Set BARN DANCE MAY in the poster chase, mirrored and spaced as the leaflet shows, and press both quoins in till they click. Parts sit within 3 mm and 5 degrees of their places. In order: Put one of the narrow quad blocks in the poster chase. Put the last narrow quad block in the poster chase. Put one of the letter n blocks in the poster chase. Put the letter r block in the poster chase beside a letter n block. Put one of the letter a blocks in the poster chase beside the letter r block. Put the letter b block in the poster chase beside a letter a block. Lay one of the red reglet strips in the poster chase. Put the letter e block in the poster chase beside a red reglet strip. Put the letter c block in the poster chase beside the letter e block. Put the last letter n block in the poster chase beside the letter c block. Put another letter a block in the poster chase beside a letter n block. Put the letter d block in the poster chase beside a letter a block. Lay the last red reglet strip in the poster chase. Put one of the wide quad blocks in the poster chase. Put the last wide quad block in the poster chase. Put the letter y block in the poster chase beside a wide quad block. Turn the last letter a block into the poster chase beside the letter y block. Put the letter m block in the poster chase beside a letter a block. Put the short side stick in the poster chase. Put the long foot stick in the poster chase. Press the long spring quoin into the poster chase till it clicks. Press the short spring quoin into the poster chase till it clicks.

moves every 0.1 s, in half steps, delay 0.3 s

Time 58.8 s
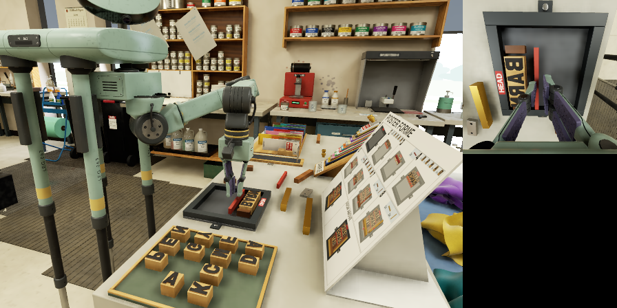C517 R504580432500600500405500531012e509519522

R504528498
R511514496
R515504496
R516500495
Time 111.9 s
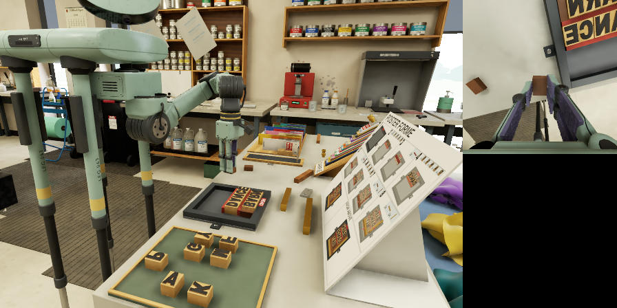C517 R500574466500600500444500417025e481517556

R490514423499472502500e560502425
R493520452498482499500e536506455
R497520478498492499500e522516481
R499514492e511518496
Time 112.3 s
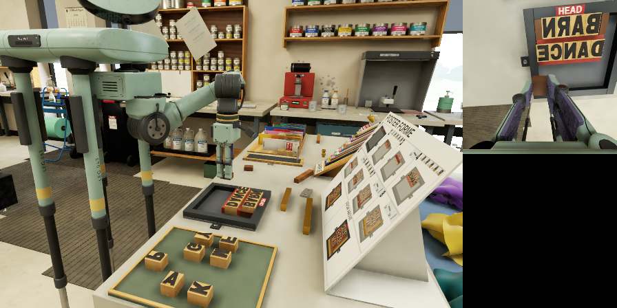C517 R498573448500600500464500407025e496515541

Re504508498
hold
hold
hold
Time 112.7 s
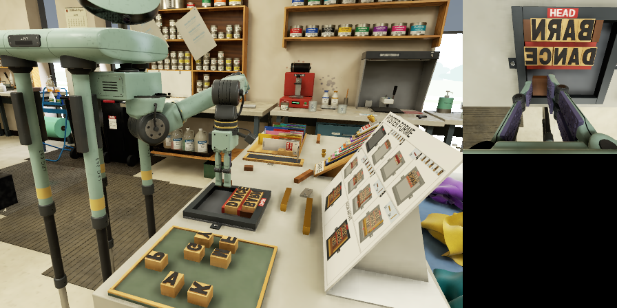C517 R497577444500600500469500405025e502517534

R500510500
R501522498
R501528498
R500528500
R500524500
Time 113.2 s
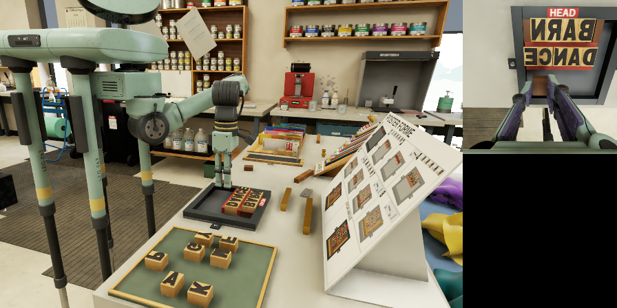C517 R497578444500600500469500405025e502517534

R500518500500500500510
R500508500500500500504
hold
hold
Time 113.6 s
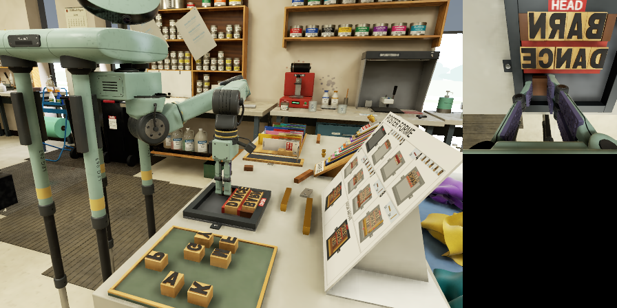C517 R497584443500600500469500405025e503520534

hold
hold
R500480500
R502458501500500500509
R504448508
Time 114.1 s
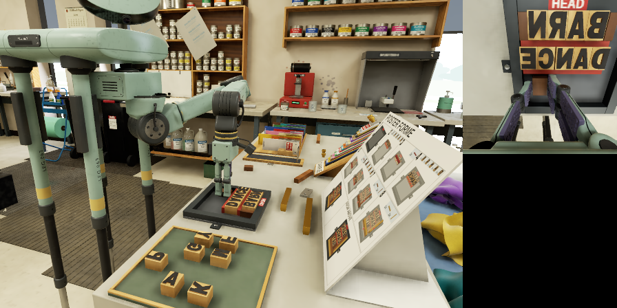C517 R497584443500600500469500405029e504520534

R506452522500498500500
R517464550500494500500
R527476577500490500500
R535486603500490500500e434532588
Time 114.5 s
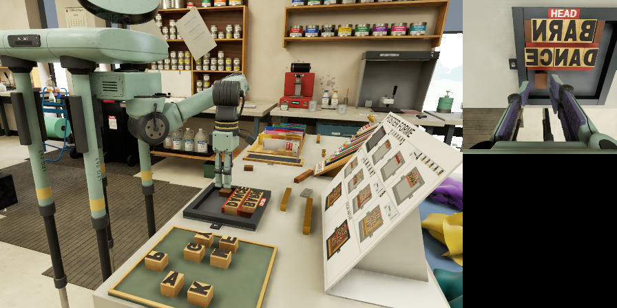C517 R498576445500600500469500405038e502517534

R540492617500488500500e422542594
R543498627502486501500
R542500628502486501500
R543504627503488500500e398502564
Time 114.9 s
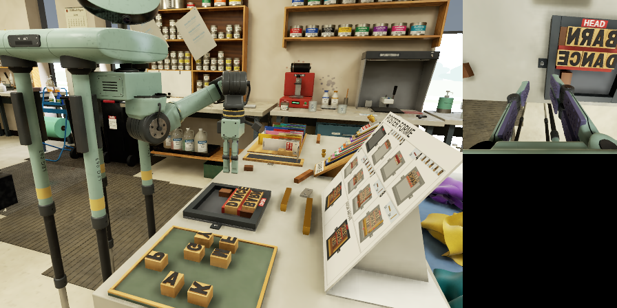C517 R504571462500600499475499403038e492520548

R542506621503488500500e407496548
R536512606503488500500e425508537
R530520587501490498500
R521528553
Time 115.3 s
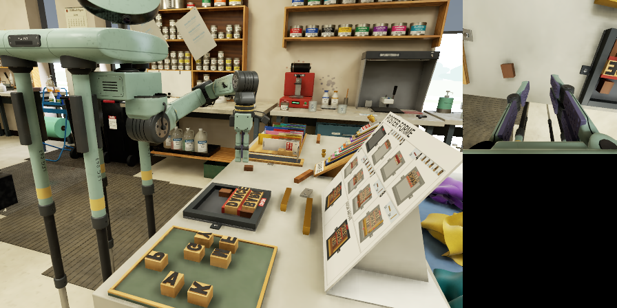C517 R512571488500600499485499401038e472526565

R511526523
R504518505
hold
hold
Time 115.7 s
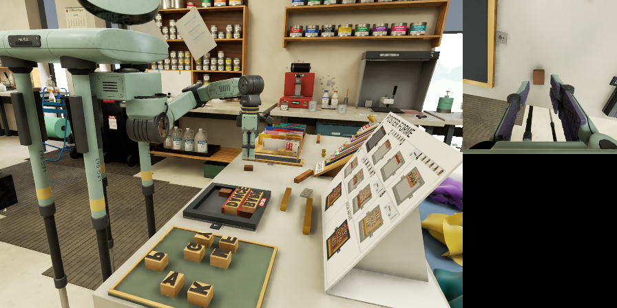C517 R518576503500600499490499400038e460530571

R498500499
hold
hold
hold
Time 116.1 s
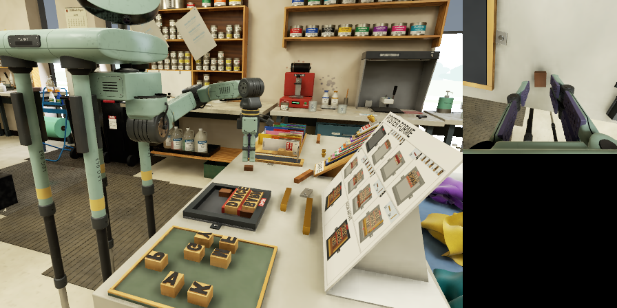C517 R518577504500600500490500400038e460531572

R501510498
R501520498
R501526498
R500528500
R498528499
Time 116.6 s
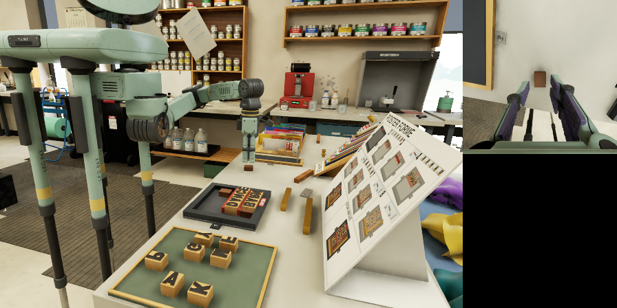C517 R518578503500600500490500401038e460531572

R500528500
R500516500
hold
hold
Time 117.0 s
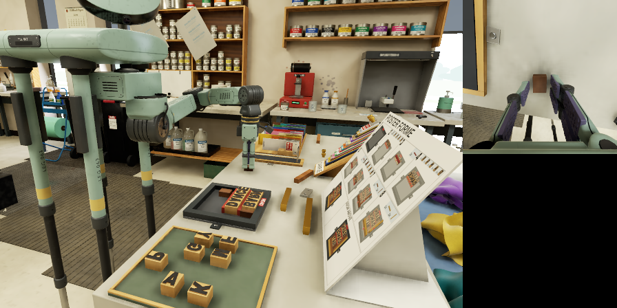C517 R518584503500600500490500401038e460533572

R500500500500500500482
hold
hold
hold
hold
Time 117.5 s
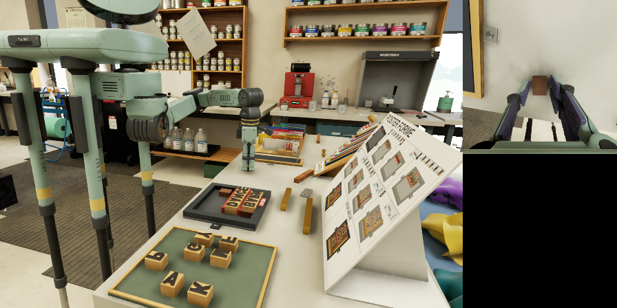C517 R518586503500600500490500401037e460534572

hold
hold
hold
R500482500
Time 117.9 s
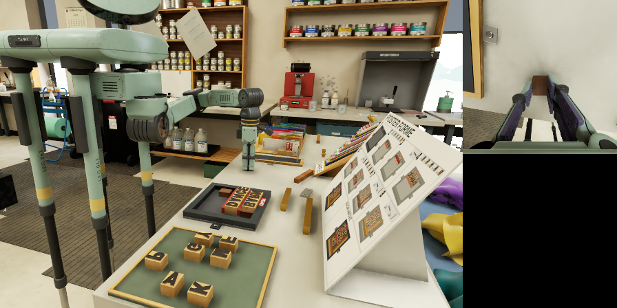C517 R518586503500600500490500401025e460534572

R500464500
R498454493
R495454484
R487462463499502502500
R478470439499504502500
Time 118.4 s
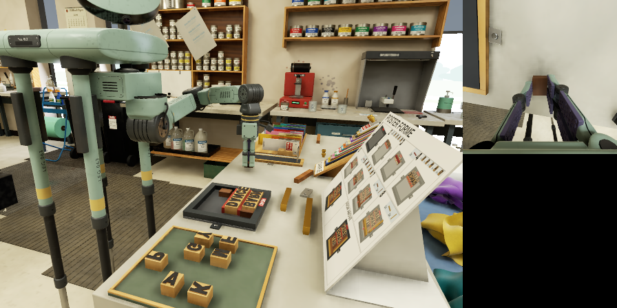C517 R518581503500600500490500400025e460533572

R470480410500508500500
R464488391500510500500
R461496381500510500500
R459500377499508502500e589468434
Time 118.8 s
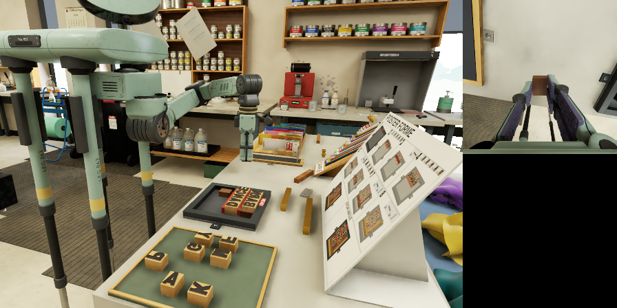C517 R514573494500600500488500401025e464527569

R459500380499508502500
R457500376497510500500
R459500377497510500500e594494400
R459500377497508500500e594506390
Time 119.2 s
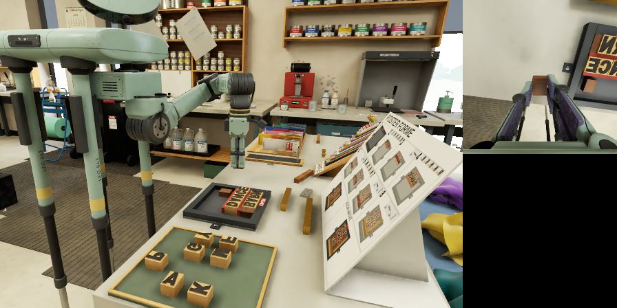C517 R506572469500600501482501402025e480519558

R461502379497508500500e585508382
R460504383498510499500e576512374
R464508394498508499500e559512384
R471514411499506502500
